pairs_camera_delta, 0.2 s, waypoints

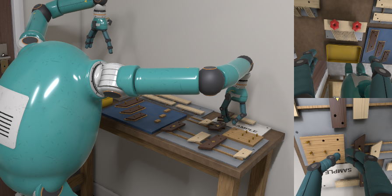R 342 89 1526, -12 92 36, -77 -32 56, 12, tips 0 -15 145, 12 14 147, -12 14 146. L -231 -242 1816, -6 94 34, 79 25 -56, 126, tips 0 75 145, 12 -74 147, -12 -74 147. Base. Camera 640, 5 -94 -34

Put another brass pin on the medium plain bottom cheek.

R: position x=+35 y=+13 z=-17 rotation rx=-0.2 ry=+0.0 rz=-0.3 grip=+1 thumb thumb_x=+0 thumb_y=+0 thumb_z=+0 index index_x=+0 index_y=+0 index_z=+0 middle middle_x=+0 middle_y=-1 middle_z=+0 | L: position x=+0 y=+0 z=+0 | base forward=+0 left=+0 turn_left=+0.0
